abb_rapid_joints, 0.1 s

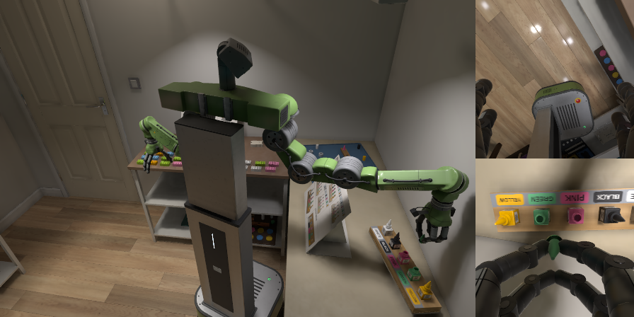R joints 89 38 49 21 128 136 9, 87 -777 222, -2 -2 -100, 86 51 -3, 6, tips 18 -11 145, 18 11 144, -18 5 144, -18 -5 144. L joints 91 -36 87 65 68 -157 140, 77 543 162, 0 0 -100, 96 -30 0, 126, tips 18 74 147, 18 -74 147, -18 -74 147, -18 74 147. Torso joints 716. Base. Camera -868 -592 1061, 71 45 -54, 50 -86 -5
T_ROB_R: MoveAbsJ [88.8,37.5,49.5,20.8,127.7,135.8,8.9], vmax, fine, tool0;
T_ROB_R: g_MoveTo 6.3;
T_ROB_R: Set_thumb [18.2,-11.3,145.3];
T_ROB_R: Set_index [18.4,11.0,144.5];
T_ROB_R: Set_middle [-18.4,4.9,143.9];
T_ROB_R: Set_ring [-18.4,-5.1,144.2];
T_ROB_L: MoveAbsJ [90.7,-35.6,87.3,64.6,68.3,-157.3,140.3], vmax, fine, tool0;
T_ROB_L: g_MoveTo 126.1;
T_ROB_L: Set_thumb [18.4,74.0,146.6];
T_ROB_L: Set_index [18.4,-74.1,146.5];
T_ROB_L: Set_middle [-18.4,-74.1,146.5];
T_ROB_L: Set_ring [-18.4,74.1,146.5];
Set_torso [716.0];
Set_base [0.0,0.0,0.0];

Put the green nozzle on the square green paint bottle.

T_ROB_R: MoveAbsJ [91.3,39.5,42.9,22.1,132.1,128.9,10.6], vmax, fine, tool0;
T_ROB_R: g_MoveTo 0.0;
T_ROB_R: Set_thumb [18.2,5.1,136.3];
T_ROB_R: Set_index [18.4,-13.4,132.0];
T_ROB_R: Set_middle [-18.4,-17.2,131.3];
T_ROB_R: Set_ring [-18.4,17.8,130.3];
T_ROB_L: MoveAbsJ [90.6,-36.4,89.5,63.3,68.3,-157.3,140.4], vmax, fine, tool0;
Set_torso [710.8];
Set_base [-0.1,0.0,0.0];
